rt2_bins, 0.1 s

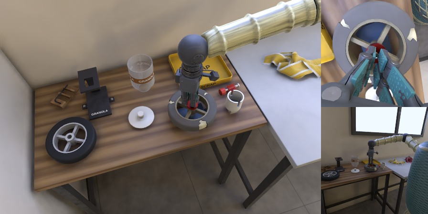R 664 -222 900, -1 1 -100, -42 91 1, 8. Camera 349 190 1612, 43 -37 -82, -71 -70 -6

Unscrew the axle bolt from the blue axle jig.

0 128 128 129 127 126 141 255
